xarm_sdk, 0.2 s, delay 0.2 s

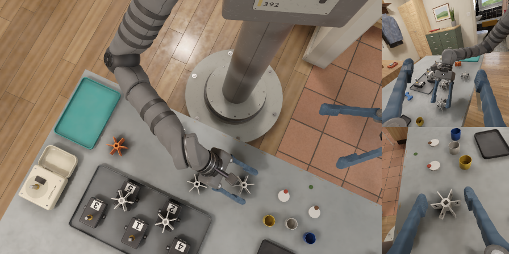R 510 -45 37, 27 70 -66, 93 -36 0, 76. L 394 98 309, 15 -98 -9, -91 -10 -41, 124. Camera 538 -205 1023, -19 -1 -98, -8 100 0
right.set_servo_cartesian([509.7, -44.8, 37.4, 179.9, -48.9, 69.2])
right.set_gripper_position(518)
left.set_servo_cartesian([394.0, 97.6, 309.1, -102.2, -65.3, -160.2])
left.set_gripper_position(850)

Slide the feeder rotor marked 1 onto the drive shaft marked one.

right.set_servo_cartesian([510.7, -42.5, 31.4, 179.8, -48.9, 69.1])
right.set_gripper_position(278)
